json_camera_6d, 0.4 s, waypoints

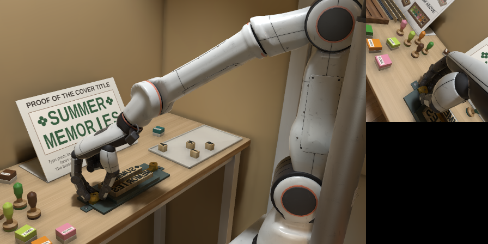R -221 178 967, -6 93 36, -99 -10 12, 12, tips 19 51 176, 34 86 178, 9 82 177, -14 58 80, -31 59 73. Base. Camera 571, 5 -93 -37
{"arm": {"position": [-0.221, 0.178, 0.967], "rotation": [-0.149, 0.349, -0.925, -0.987, -0.105, 0.119], "gripper": 0.012, "thumb": [0.019, 0.051, 0.176], "index": [0.034, 0.086, 0.178], "middle": [0.009, 0.082, 0.177], "ring": [-0.014, 0.058, 0.080], "little": [-0.031, 0.059, 0.073]}, "base": [0.000, 0.000, 0.000]}

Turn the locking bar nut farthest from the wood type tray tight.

{"arm": {"position": [-0.221, 0.179, 0.966], "rotation": [-0.363, 0.320, -0.875, -0.930, -0.179, 0.320], "gripper": 0.000, "thumb": [0.024, 0.078, 0.165], "index": [0.031, 0.069, 0.172], "middle": [0.008, 0.070, 0.172], "ring": [-0.015, 0.060, 0.079], "little": [-0.030, 0.059, 0.072]}, "base": [0.000, 0.000, 0.000]}
